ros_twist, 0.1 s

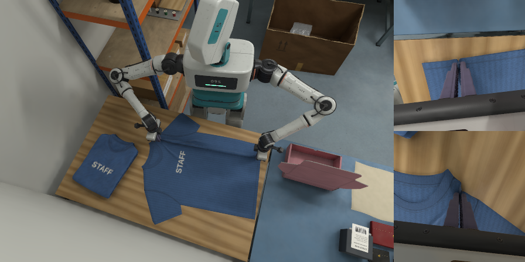R 313 -339 15, 0 0 -100, -100 6 0, 4. L 352 281 15, 0 -1 -100, 100 -6 1, 7. Base. Camera 835 65 1397, -40 -11 -91, -14 99 -6

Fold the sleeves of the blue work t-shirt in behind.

right_twist: {linear: {x: 0.021, y: 0.001, z: 0.063}, angular: {x: 0.00, y: 0.00, z: 0.00}}
right_gripper: {position: 0.002}
left_twist: {linear: {x: 0.026, y: -0.009, z: 0.054}, angular: {x: 0.03, y: 0.04, z: -0.03}}
left_gripper: {position: 0.002}
cmd_vel: {linear: {x: 0.000, y: 0.000}, angular: {z: 0.00}}
